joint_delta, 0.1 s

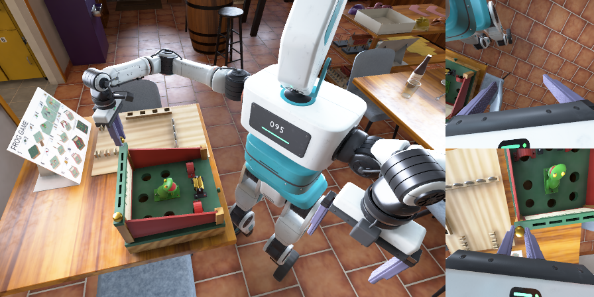R joints 91 76 -79 90 -90 102 -117, 432 -489 262, 0 0 -100, 76 65 0, 27. L joints -6 125 36 116 -47 96 -139, 319 304 419, 0 0 -100, 0 100 0, 128. Torso joints 387. Base. Camera 646 256 939, -50 -47 -73, -70 71 2

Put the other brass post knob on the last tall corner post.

R496503499504500496501473 B500500500
